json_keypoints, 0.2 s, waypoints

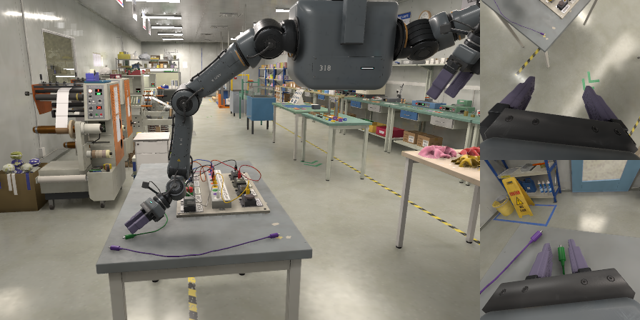R 30 -720 861, 41 -74 -53, -88 -47 -2, 33. L 307 182 1352, -41 -28 -87, -57 82 0, 94. Base. Camera 1237 -397 1408, -97 5 -24, 5 100 1
{"right": {"points": [-18.8, -631.2, 924.8, 53.6, -707.9, 861.7, 6.8, -733.0, 860.9]}, "left": {"points": [356.2, 216.0, 1456.0, 274.4, 228.5, 1352.2, 339.7, 135.1, 1352.0]}, "base": [0.0, 0.0, 0.000]}

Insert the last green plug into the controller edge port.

{"right": {"points": [-18.8, -631.3, 923.1, 53.7, -707.5, 859.5, 7.2, -733.2, 859.5]}, "base": [0.2, 0.1, 0.000]}
